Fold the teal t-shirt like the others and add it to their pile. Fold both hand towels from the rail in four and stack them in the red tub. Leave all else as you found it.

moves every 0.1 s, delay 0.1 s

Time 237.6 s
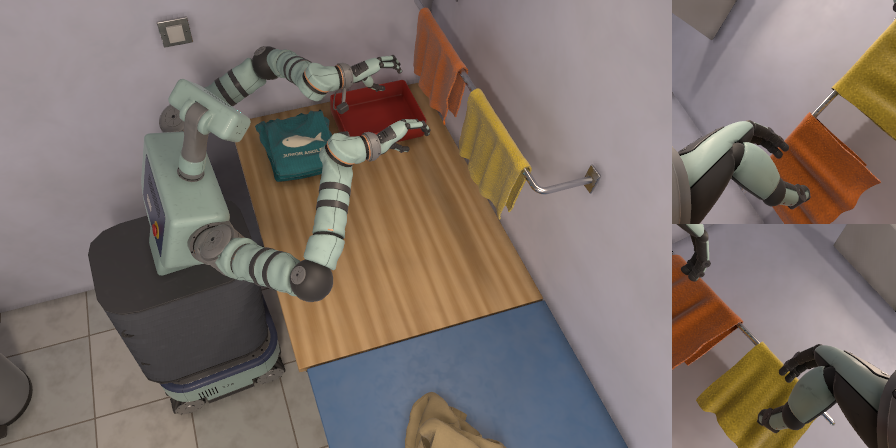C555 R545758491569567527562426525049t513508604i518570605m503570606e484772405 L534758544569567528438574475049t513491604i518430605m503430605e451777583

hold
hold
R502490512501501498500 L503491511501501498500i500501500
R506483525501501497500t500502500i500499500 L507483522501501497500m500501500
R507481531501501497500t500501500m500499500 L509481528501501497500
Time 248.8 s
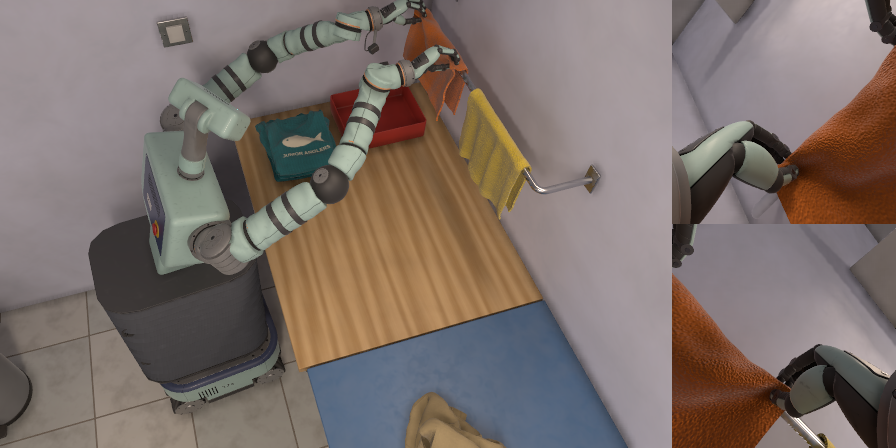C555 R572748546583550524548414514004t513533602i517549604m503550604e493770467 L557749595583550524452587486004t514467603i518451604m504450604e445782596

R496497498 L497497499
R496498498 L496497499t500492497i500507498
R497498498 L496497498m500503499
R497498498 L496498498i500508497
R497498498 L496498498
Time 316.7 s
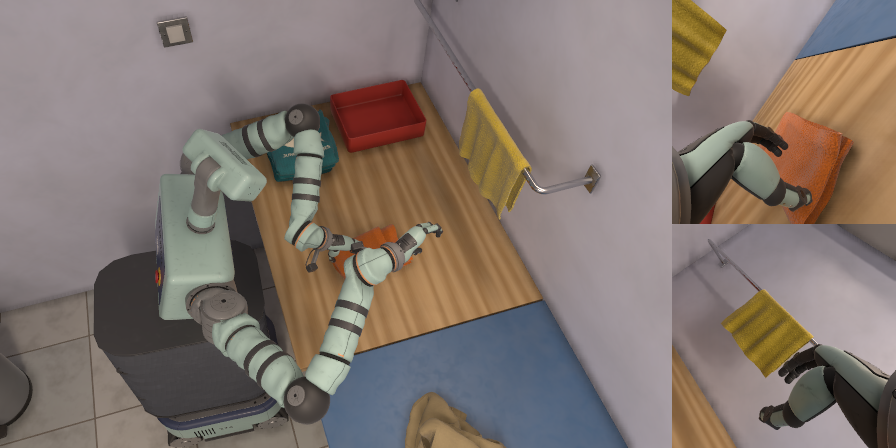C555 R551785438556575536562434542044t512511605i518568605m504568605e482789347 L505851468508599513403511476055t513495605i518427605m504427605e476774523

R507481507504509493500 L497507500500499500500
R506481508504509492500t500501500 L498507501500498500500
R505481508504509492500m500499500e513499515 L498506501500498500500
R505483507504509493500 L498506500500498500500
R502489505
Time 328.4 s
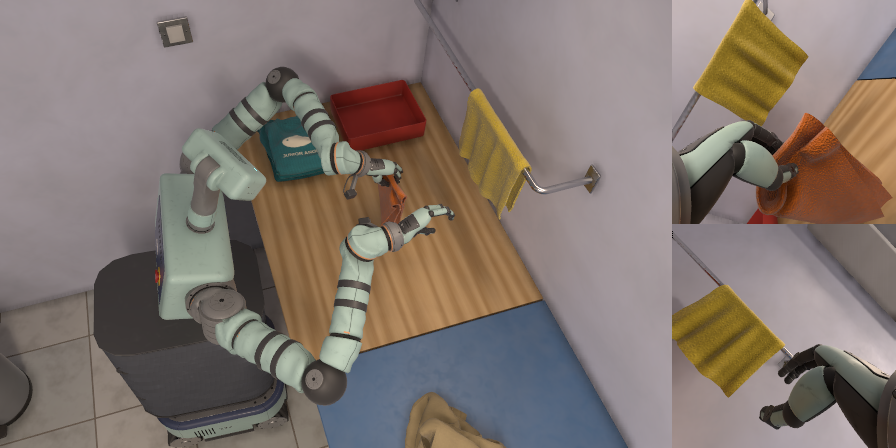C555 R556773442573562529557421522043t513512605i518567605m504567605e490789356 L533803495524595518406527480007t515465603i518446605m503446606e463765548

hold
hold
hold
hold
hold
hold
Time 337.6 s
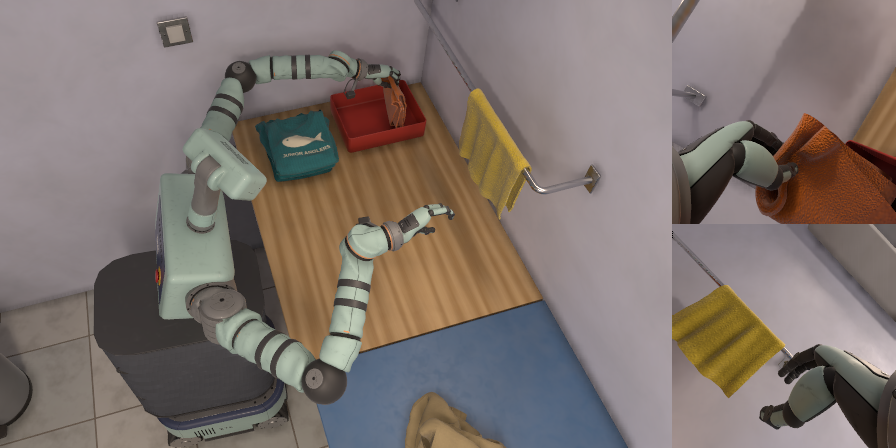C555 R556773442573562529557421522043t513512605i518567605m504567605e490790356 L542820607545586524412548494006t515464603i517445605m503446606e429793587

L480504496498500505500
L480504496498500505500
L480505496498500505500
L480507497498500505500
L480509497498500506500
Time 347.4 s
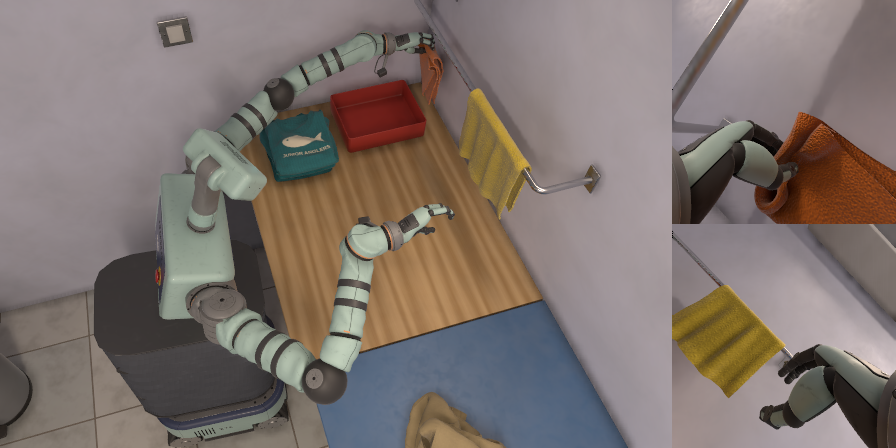C555 R556773442573562529557421522043t513512605i518567605m504567605e491790356 L569792614572562531433574506005t515464602i518446605m504446606e457797573

L505502500501499497500
L502502498501500498500
hold
L497498498
hold
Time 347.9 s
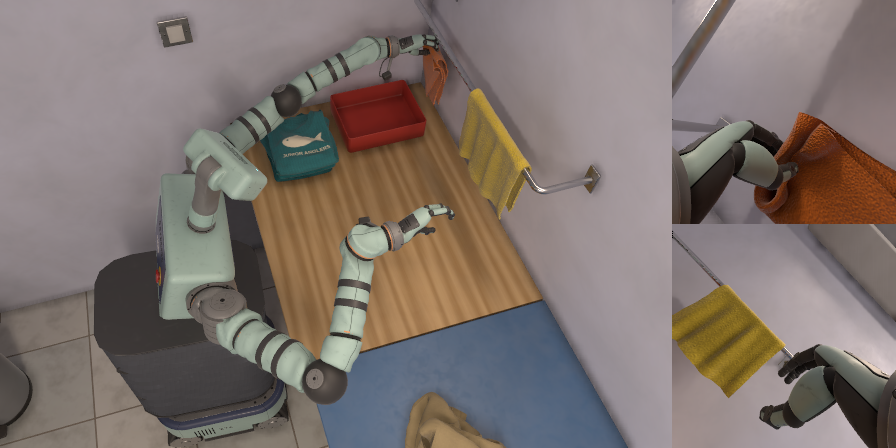C555 R556773442573562529557421522043t513512605i518567605m504567605e491790356 L572793615574559532436576506005t515464602i518446605m504446606e462799569

hold
hold
hold
hold
hold
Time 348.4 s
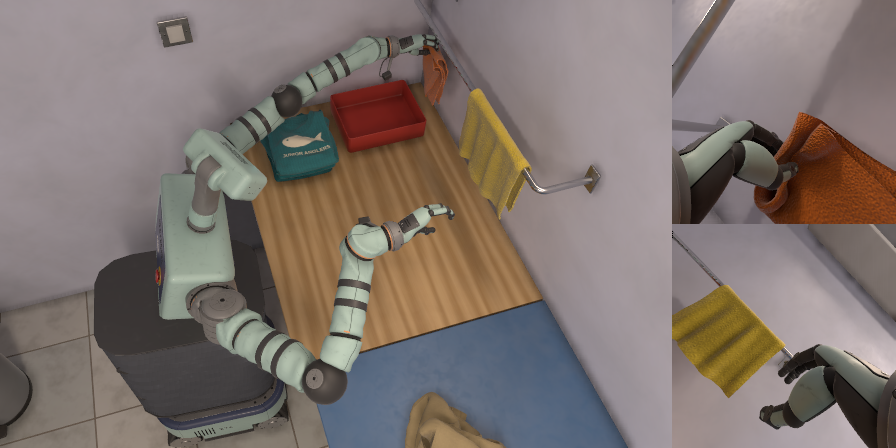C555 R556773442573562529557421522043t513512605i518567605m504567605e491790356 L572793615574559532436576506005t515464602i518446605m504446606e462799568

hold
L497507496
L497517495500500500500
L497520495500500501500
L497519495499500501500
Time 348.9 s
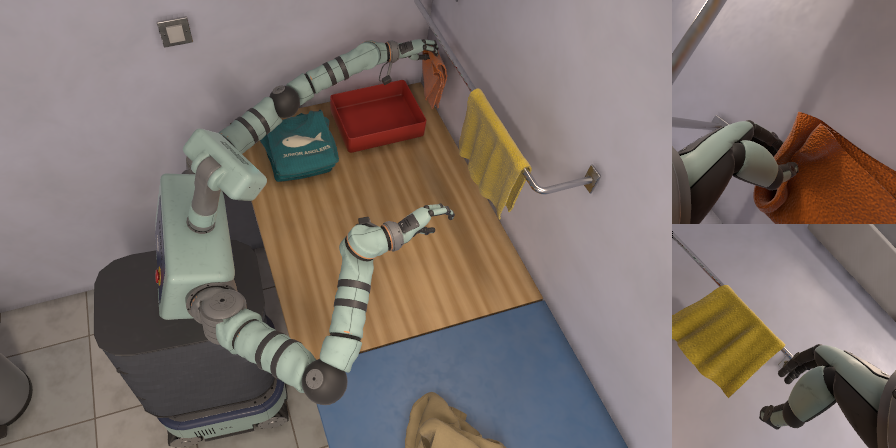C555 R556773442573562529557421522043t513512605i518567605m504567605e491790356 L572798615573560532435576506005t515464602i518446605m504446606e461802571

L498516494
L497513495500500501500
L497512496
L496509496500501501500
L495506495499501502500
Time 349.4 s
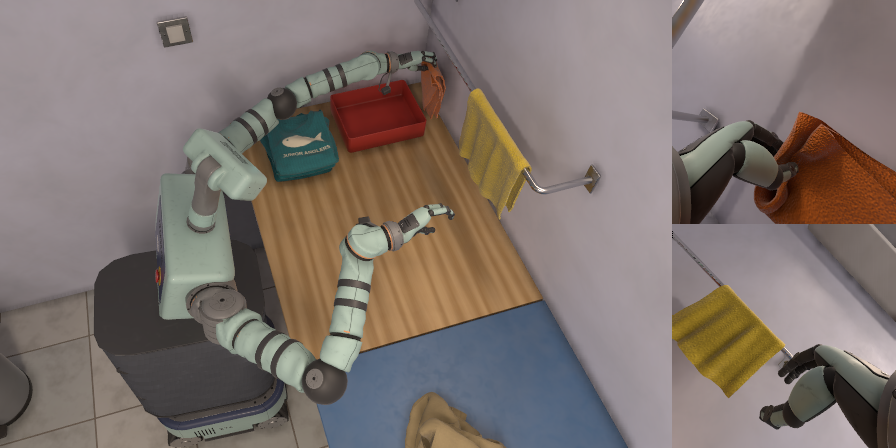C555 R556773442573562529557421522043t513512605i518567605m504567605e491790356 L572808613572562532434575506005t515464602i518446605m504446606e458806573

L494504495499500502500e495495503
L491501495500500502500
L488501495500500502500
L487501494499500503500
L486502493499500503500
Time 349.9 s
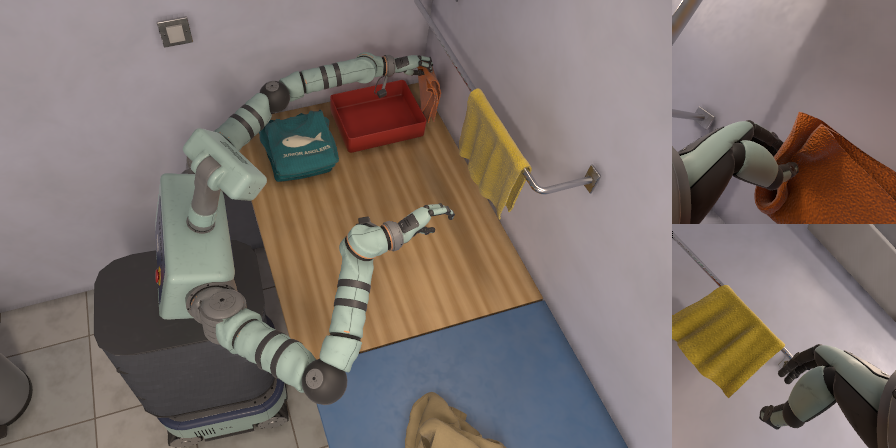C555 R556773442573562529557421522043t513512605i518567605m504567605e490790356 L569811612569565531430572505005t515464603i518446605m504446606e453803577

L486502493499500503500
L485503494499500503500
L485504494498500503500
L485504494498499504500
L484503493498498504500
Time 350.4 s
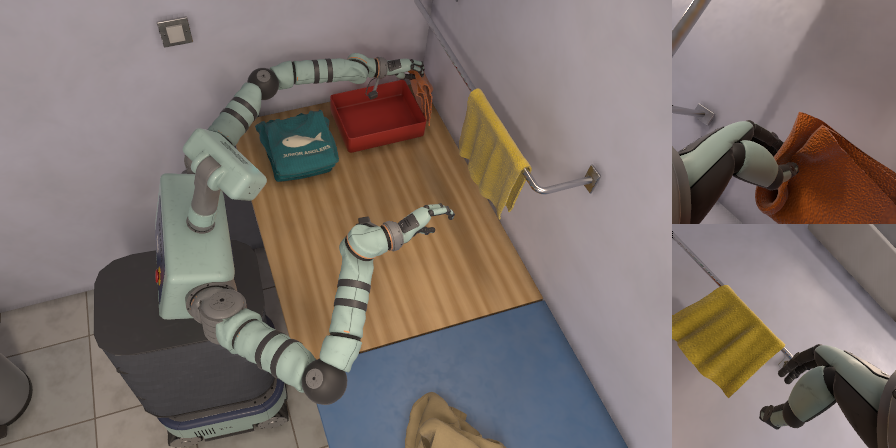C555 R556773442573562529557421522043t513512605i518567605m504567605e490790356 L562814610565570529426567503005t515465603i518446605m504447606e446794580

L484502493498498504500
L484503495498499504500
L484504494498500504500
L484504495498499504500
L485504496498499504500
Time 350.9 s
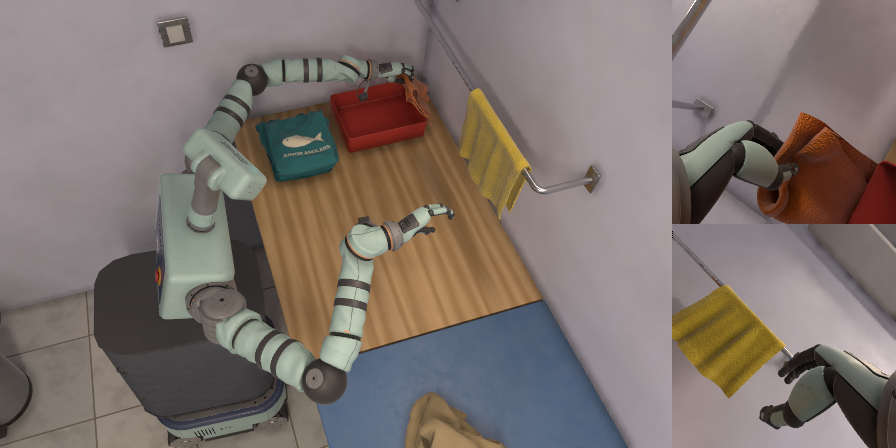C555 R556773442573562529557421522043t513512605i518567605m504567605e491790356 L554816608559576528421561499006t515465603i518447605m504447605e437793584

L486506496498500504500
L487506496498500504500
L487507496498499505500
L486508497498499505500e495495500
L487509497499500505500
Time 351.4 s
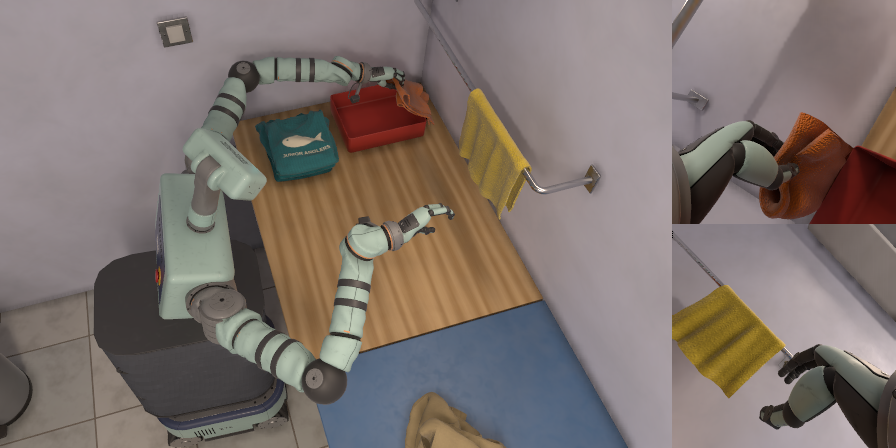C555 R556773442573562529557421522043t513512605i518567605m504567605e491790356 L546821607552582526416554496006t515465603i518447605m504447605e432792586

L487510498499500505500
L487511497498500505500
L488510498498500505500
L489510498498499505500
L489510497498500505500
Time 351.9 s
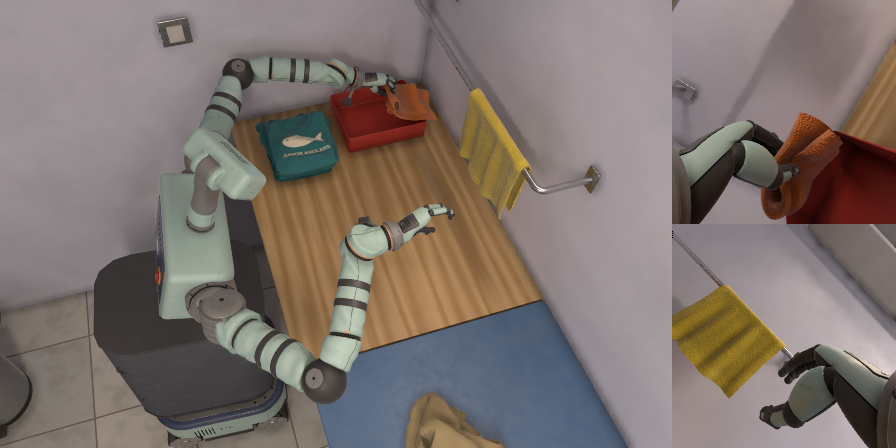C555 R556773442573562529557421522043t513512605i518567605m504567605e490790356 L540828607544587523411546494006t515466603i518448605m504448605e427790587

L490510497499500505500
L490510498499500505500
L490511499498500505500
L490512498498500505500
L491512498499500505500
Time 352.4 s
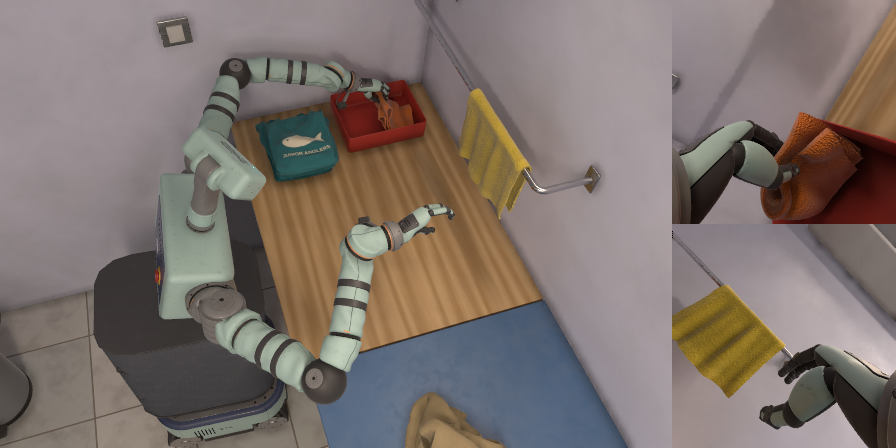C555 R556773442573562529557421522043t513512605i518567605m504567605e490790356 L534835606535591521408537492006t515466603i518448605m504448605e425791588

L492511498499500505500m500508497
L495506498
hold
L499498499t500479490
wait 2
L495502498499500502500
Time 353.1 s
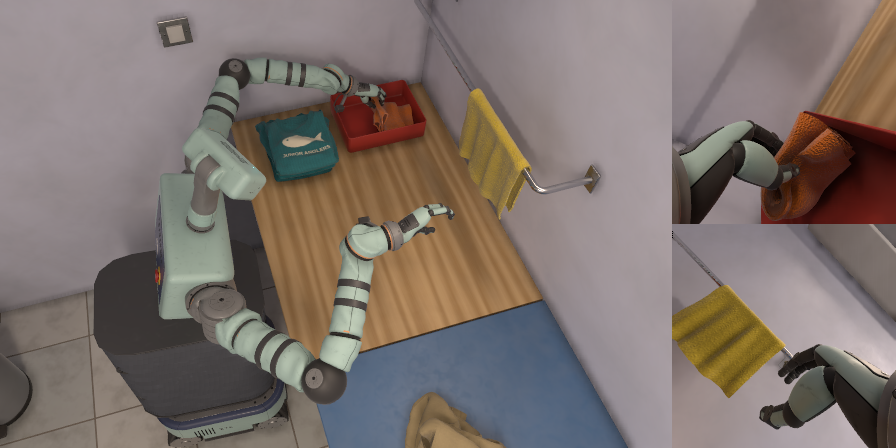C555 R556773442573562529557421522043t513512605i518567605m504567605e490790357 L532840606530593519406532492006t515466604i518448605m503448605e425791588

L492506497499500504500
L491508498499500504500
L490509498499500504500
L490509497499500505500
L491508497499500505500
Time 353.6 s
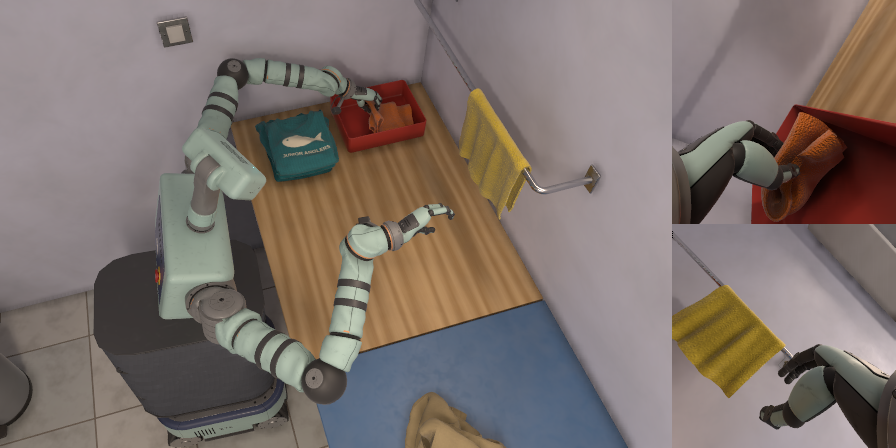C555 R556773442573562529557421522043t513512605i518567605m504567605e490790356 L528844605524596518404525492006t515467604i518448605m503449605e423791588

L491508498498500504500
L492508498498500504500m501508497
L492508498499500505500
L492508497499500505500
L492508497498500505500
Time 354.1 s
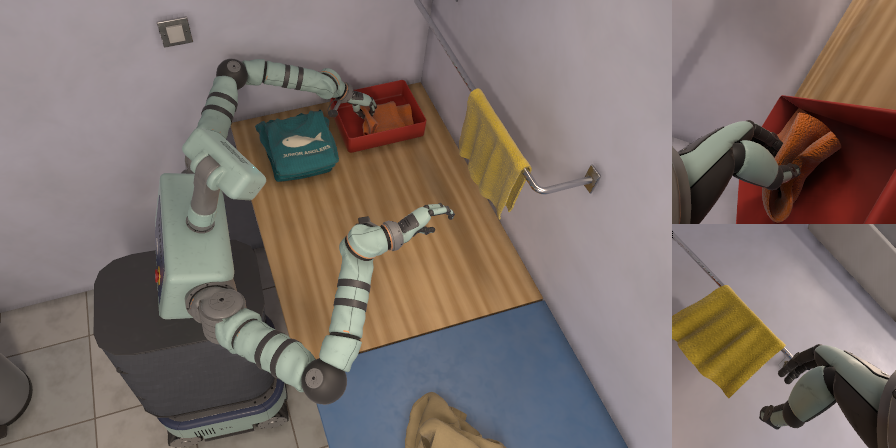C555 R556773442573562529557421522043t513512605i518567605m504567605e490790357 L523850605515598515402516491005t515467604i518449605m504449604e423792589

L492508498499500505500
L493508498499500505500t500478490
L493508498498500505500
L493507498498500505500
L493506498499500505500i499514495
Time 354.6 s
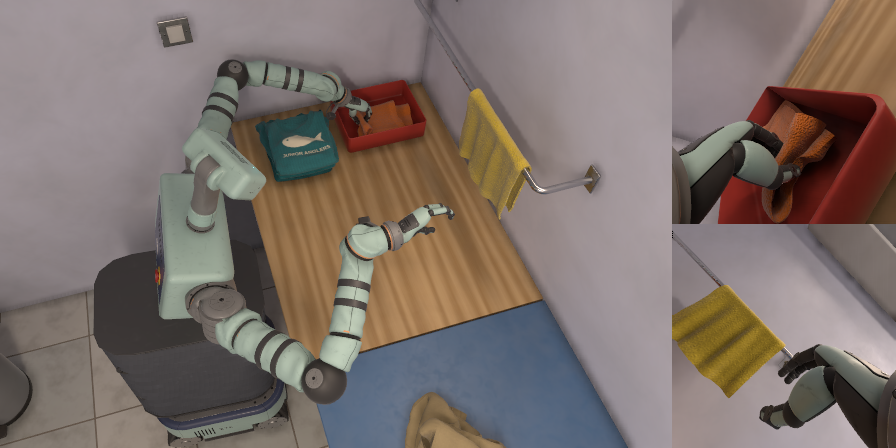C555 R556773442573562529557421522043t513512605i518567605m504567605e490790357 L519856604506599512401507490005t516468604i518449604m504450604e423793589

L495503498
hold
Lt500477489
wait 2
Lt500479490i499513495
Lt498488495i499508498m500504499
L500498499t497502499i499500500m499499500
L500497499t497506500i499498501m499497501
Lt497508500i500495501m500494501
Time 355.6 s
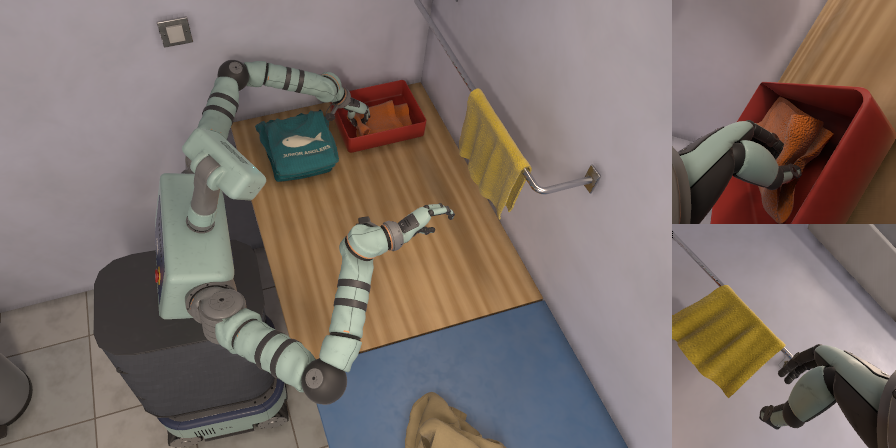C555 R556773442573562529557421522043t513512605i518567605m504567605e490790356 L518857604502599511401503490007t515469604i518449605m504450605e424793589

L499496499t497509500i500493500m500493501
L499495499t499506500i500495500m500495500
L500495499t500505500i500495500m500496500
L500494499i500497500m500497500
L499493499t500504500i500496500m500496500
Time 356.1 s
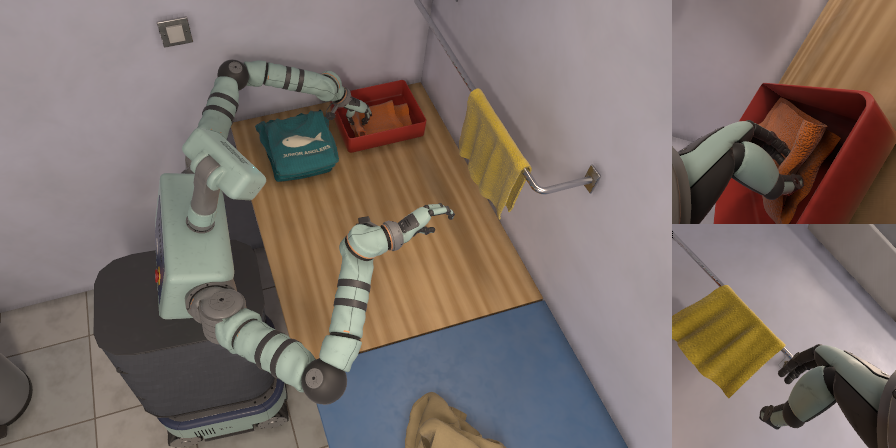C555 R556773442573562529557421522043t513512605i518567605m504567605e490790357 L518856604502599511400503491024t512479604i518443605m503442605e424793589

L498492499t500504500i500496500m500496500
L499492499t500505500i500495500m500495500
L499491499
L498490499500500499500
L498488499500500498500t500502500
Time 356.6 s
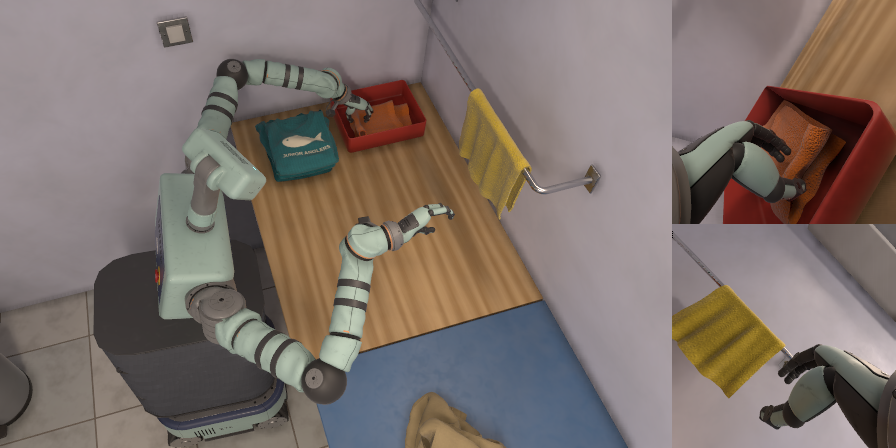C555 R556773442573562529557421522043t513512605i518567605m504567605e490790357 L518853603502599511400503491035t512485604i518437605m503436605e423792588

L498487499501500498500i500499500m500499500
L498486499i500499500
L498484498500500499500
L498483498500500498500t500501500i500499500m500499500
L498483498501500496500
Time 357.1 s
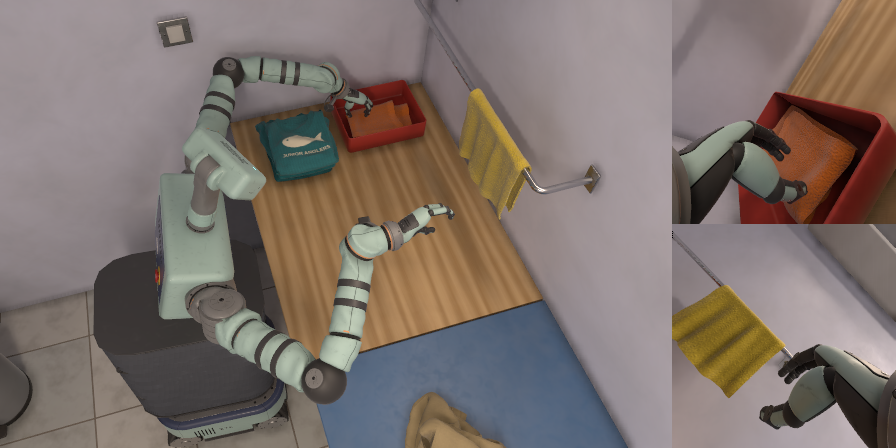C555 R556773442573562529557421522043t513512605i518567605m504567605e490790357 L518846603505599512401506491039t512486604i518435605m503435605e420790589

L499481496502500495500i500499500m500499500
L499480495502500496500
L499479494501500496500t500501500i500499500m500499500
L500479493501500496500
L501478492501500495500
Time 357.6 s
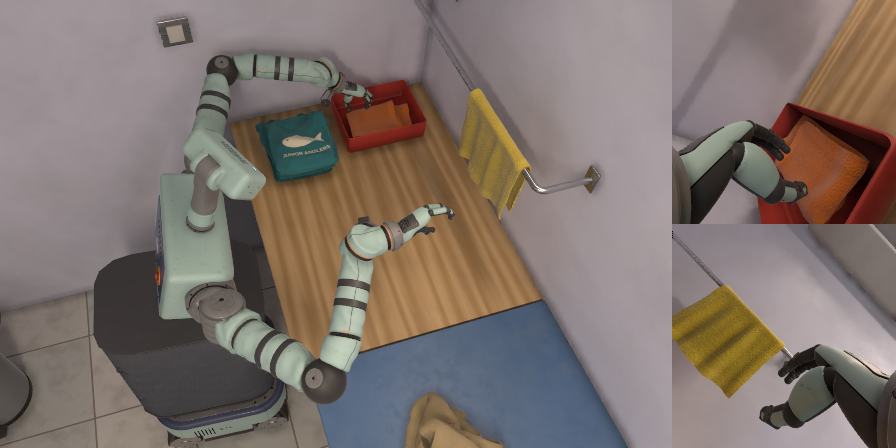C555 R556773442573562529557421522043t513512605i518567605m504567605e490790357 L518837602513598514401514491040t512487604i518434605m503434606e416789589

L501478490501500493500
L502478488502499493500
L503477486502499493500
L504477483501500492500
L505476481501500492500
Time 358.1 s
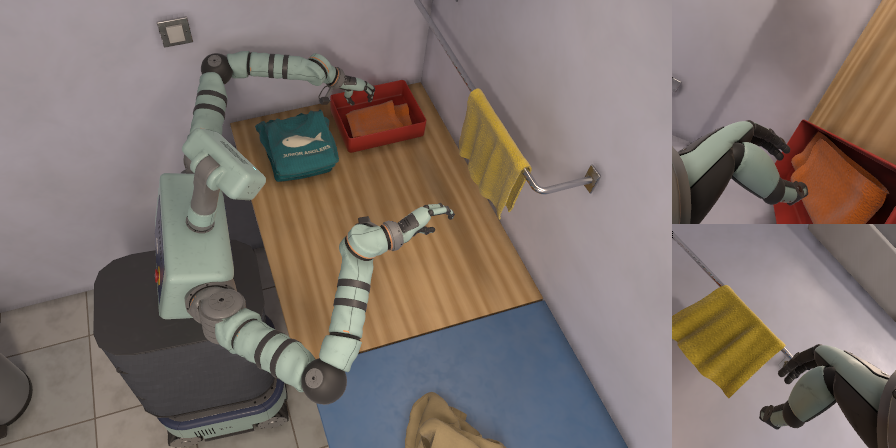C555 R556773442573562529557421522043t513512605i518567605m504567605e490790357 L519825596524596517404526490041t512488604i518434605m503433606e412787588

L504481485501500494500
L501491493
L499497498
hold
hold
hold
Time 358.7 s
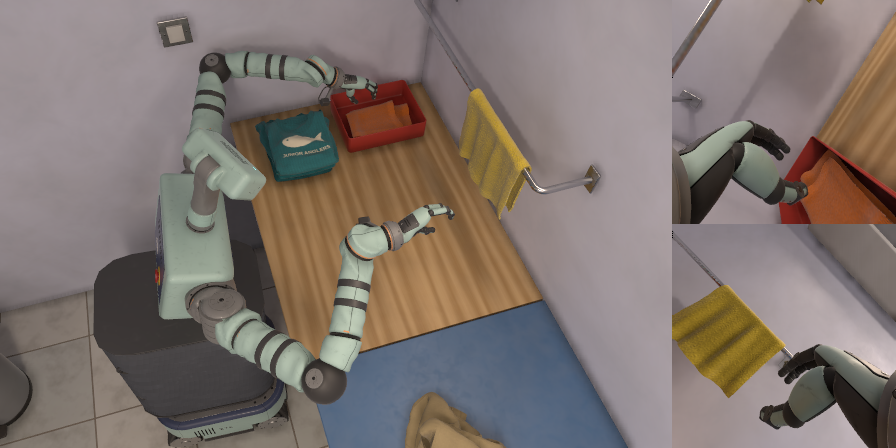C555 R556773442573562529557421522043t513512605i518567605m504567605e491790357 L521818591532593518406534491041t512488604i518434605m503433606e412786588

R501494500500500499500 L502488489500499497500
R503490502 L505479479500499495500
R504489502501501499500 L506475475500499494500e508495498
R504489503501501498500 L506475474501499493500e509493497
R504489503501501498500 L506474474501500493500
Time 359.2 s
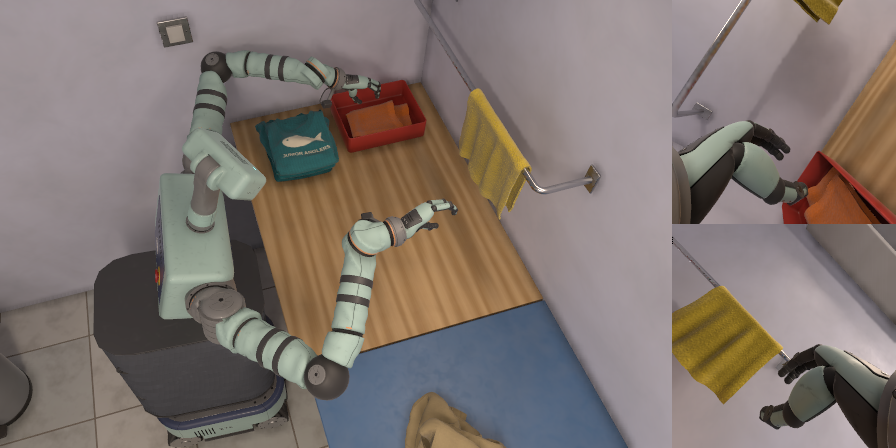C555 R558770444574560528556420522043t513512605i518567605m504567605e492789358 L524810582539590519409541489041t512488604i518434605m503433606e413785588

R504489503 L507474474500500494500
R504488504500501498500 L507474473500499494500
R505488504500501498500 L507473472501499493500
R505488504501501499500 L508473472501499493500
R505488504501501499500 L508473472500499494500
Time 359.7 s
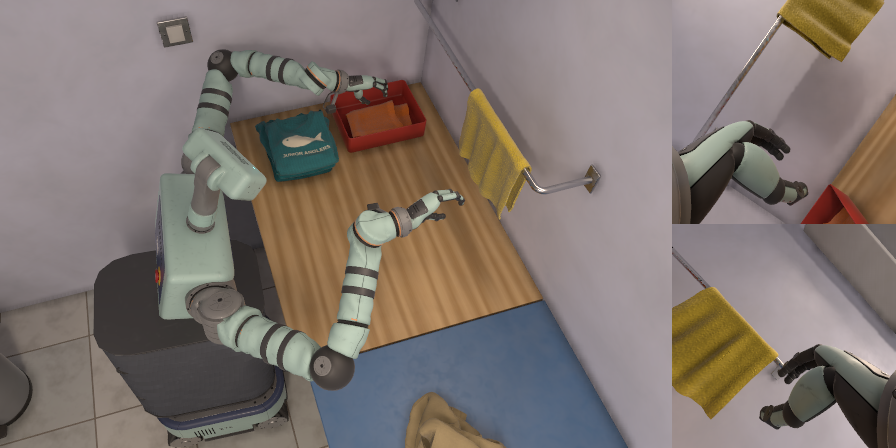C555 R562764446576558527555419520043t513512605i518567605m504567605e495788363 L528796568549585521415552489041t512488604i518434605m503433606e418782586

R505488504501501498500 L509471470500500493500
R505487504501501498500 L510470468499500492500
R505486505500501498500 L511469467499500492500
R506486506500501498500 L513468466499500492500
R506487506e504494512 L514468466499499492500e528487484
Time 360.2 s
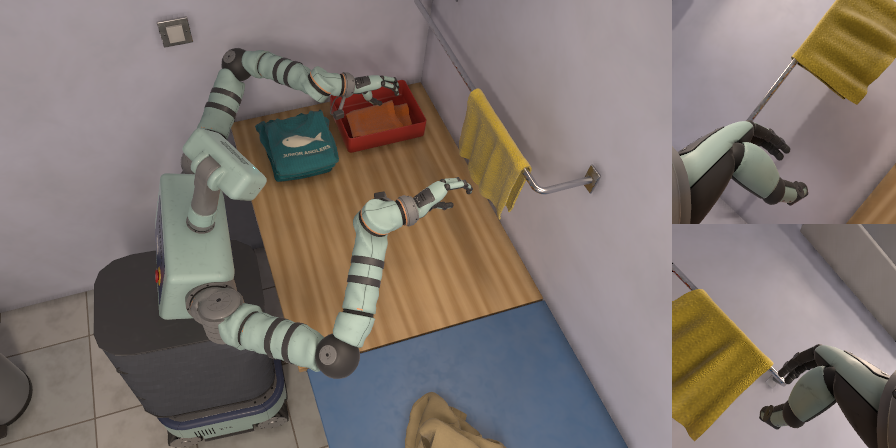C555 R565758449579556526553417518043t513512605i518567605m504567605e497786369 L535780551560578520423563487041t512488604i518434605m503433606e429777582

R506486506501501499500 L514468466499499492500e528486481
R505486506501501498500 L514468467499500492500e526488481
R506487506501501498500 L515470469499500492500
R506487506501501498500 L514472472499499491500
R506488506 L513475475500499492500
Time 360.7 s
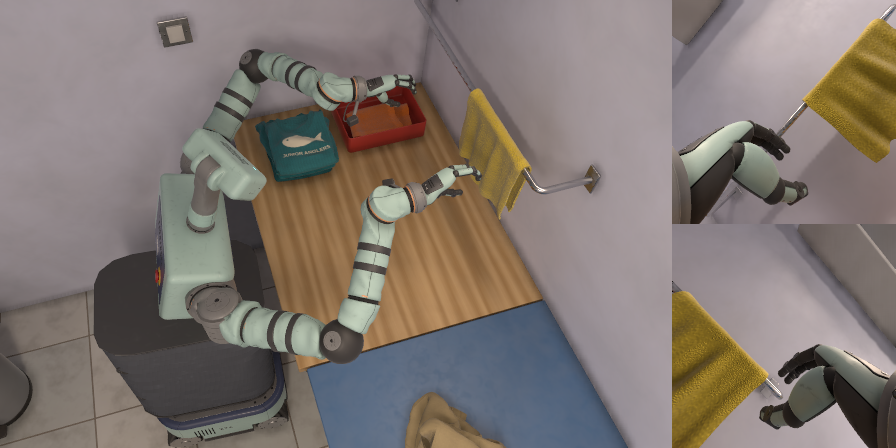C555 R570751453580554526551416516043t513512605i518567605m504567605e499783375 L544763533570569519433573484041t512488604i518434605m503433606e444770572

R506488507 L514475478501500493500
R507488507500501499500 L515476480501500494500
R507488508501501498500 L516477480501499495500
R507488508 L517478482501499496500
R507488507 L517479483501499496500e516493475
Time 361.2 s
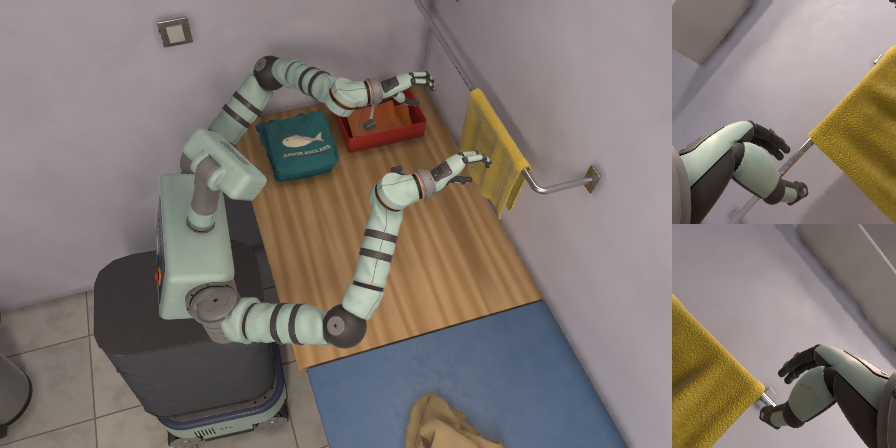C555 R575745457582552525550415515043t513512605i518567605m504567605e501781382 L553750521577561521441579484041t512488604i518434605m503433606e455766560

R507489507500500499500 L517479485501499495500
R507490506500501498500 L516481487502499495500
R507491506 L515485489502500495500
R506494506 L513490493501500495500
R506496504501500499500 L511493496501499496500
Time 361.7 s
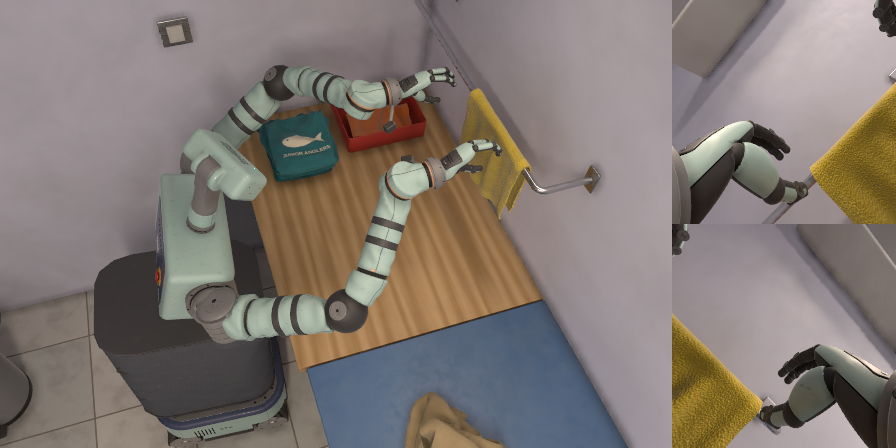C555 R580741460583551524549414515043t513512605i518567605m504567605e502778390 L563741514581554523448584485041t512488604i518434605m503433606e462763547

R506497503 L509496497
R505498502500500499500 L507498498500500498500
R504499502 L506499499
R504499502 L505499500
R504500502 L505500500
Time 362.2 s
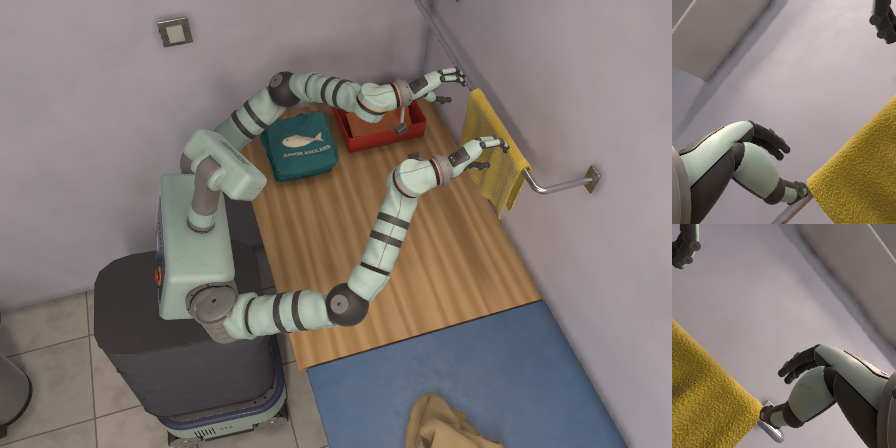C555 R584740462583550525548413514043t513512605i518567605m504567605e502778394 L569740513582551524451586485041t512488604i518434605m503433606e466764542

R504501501 L504501500501500499500
R504502501 L504502500
R503503502 L504503500
R503505501 L503505500
R502506501 L501506501
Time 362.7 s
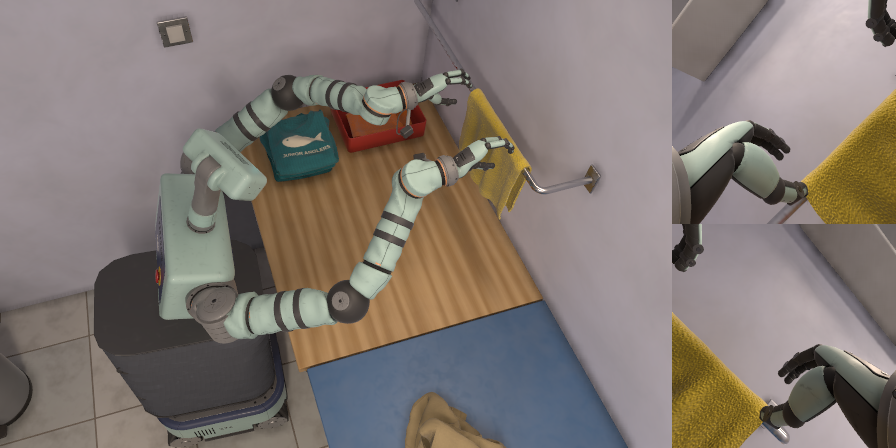C555 R587742463583550525548413514043t513512605i518567605m504567605e503779396 L572742513583550524452586486041t512488604i518434605m503433606e467766540

R500503501
L498500500
hold
hold
hold
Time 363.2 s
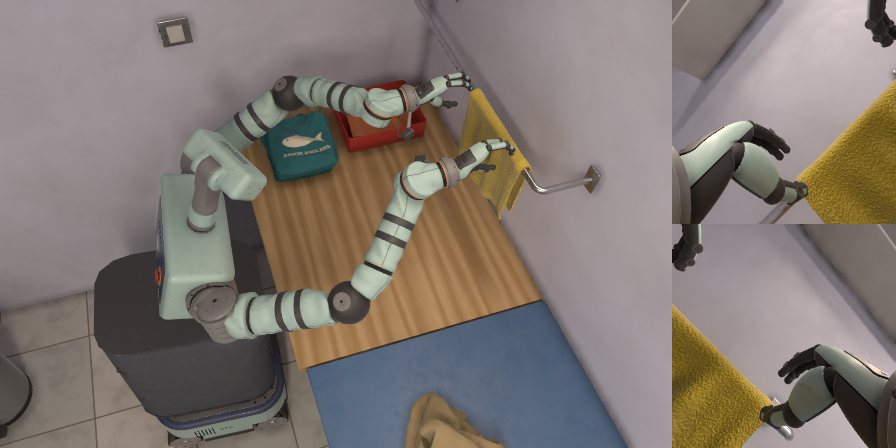C555 R587744463583550525548413514043t513512605i518567605m504567605e503780396 L573744513583550525452586486041t512488604i518434605m503433606e468767541

hold
L499499501
R498498499 L498499501
hold
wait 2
R504502502 L505502501
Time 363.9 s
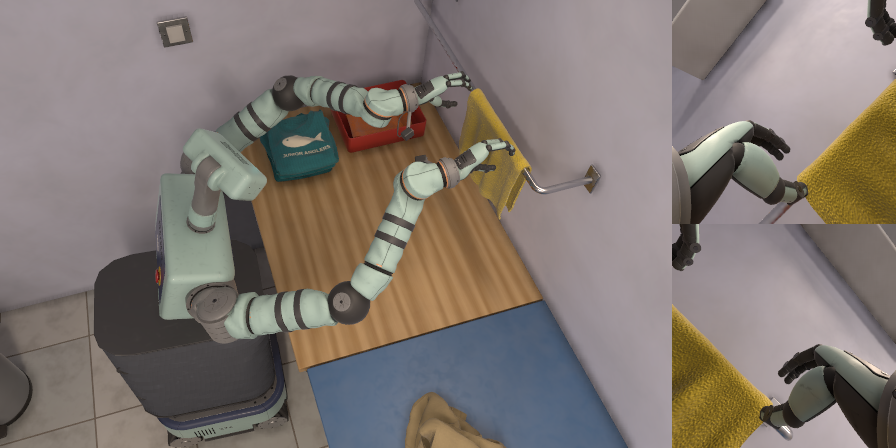C555 R587744463583550525548413514043t513512605i518567605m504567605e503780396 L573744513583550524452586486041t512488604i518434605m503433606e468767541

R510506504 L511506502
R512507504 L512507502
R511506503e500500509 L511506502
R508504503 L509505502
R506503502 L506503502500500499500
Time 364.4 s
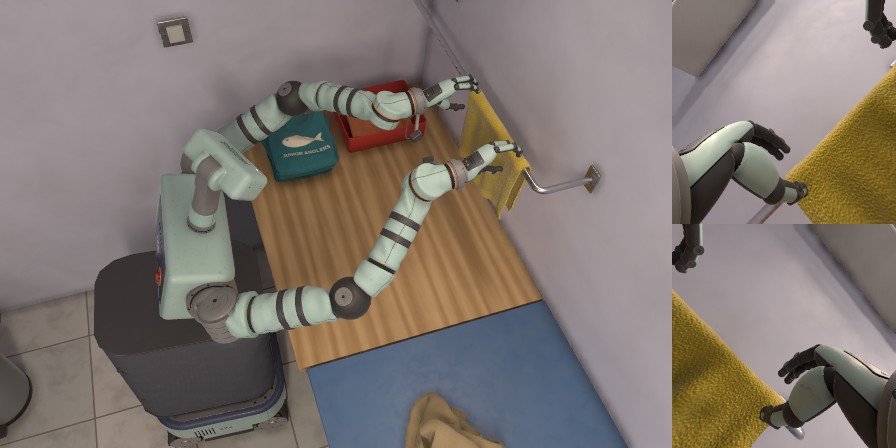C555 R593747465583550525548413514043t513512605i518567605m504567605e504781399 L578747514583551525451586486041t512488604i518434605m503433606e470769538

R506504502 L505503502
R505504502 L505503502e504502492
R505503502 L505503502
R504501501 L504502502
R502501501 L503501501
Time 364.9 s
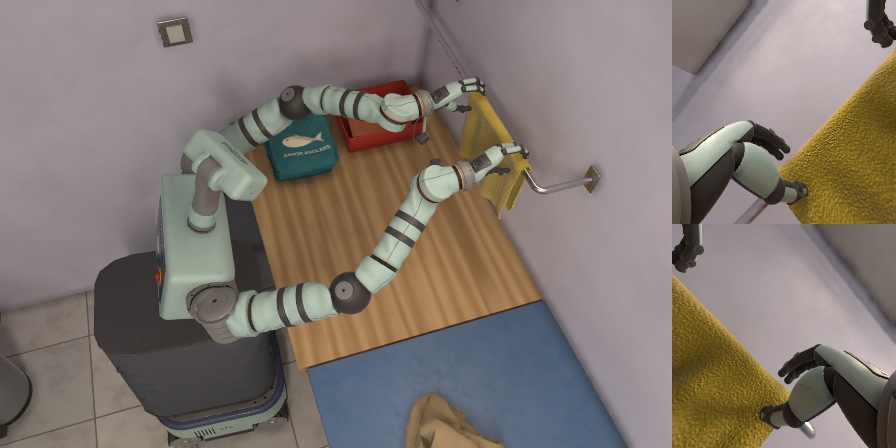C555 R597750466583550525548413514043t513512605i518567605m504567605e504781403 L583750515583550525452587486041t512488604i518434605m503433606e472770535

R501501501 L501500501
R500500500 L500500501
hold
L498499500
hold
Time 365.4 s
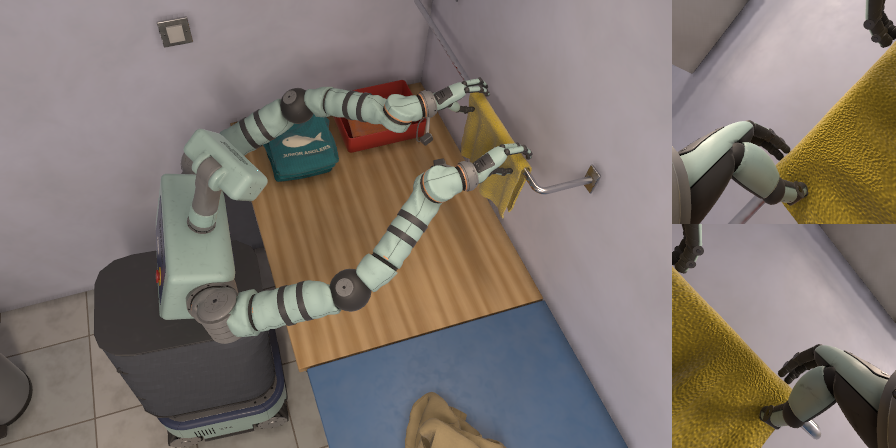C555 R599751466583550525548413514043t513512605i518567605m504567605e504782404 L585751516583550525452587486041t512488604i518434605m503433606e473771534

hold
hold
hold
Rt500501500i500499500m500499500 Lt501499500i500501500m500502500
Lt501498500m500501500
